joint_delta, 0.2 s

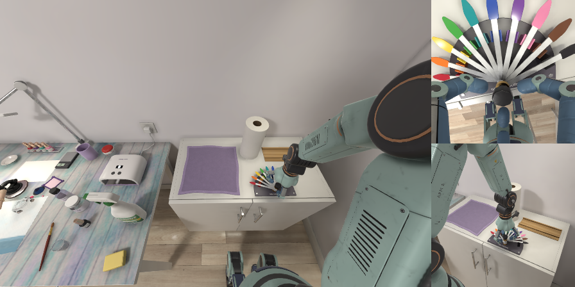R joints 9 20 128 3 23 119, 352 -58 52, 1 0 -100, -64 -76 0, 46, tips 0 -31 133, 27 15 133, -26 16 133. Torso joints 253. Base. Camera 51 215 697, 65 4 -76, 6 -100 0

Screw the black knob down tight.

R500485500498515501501t500500500i500500500m499499500 B500500500
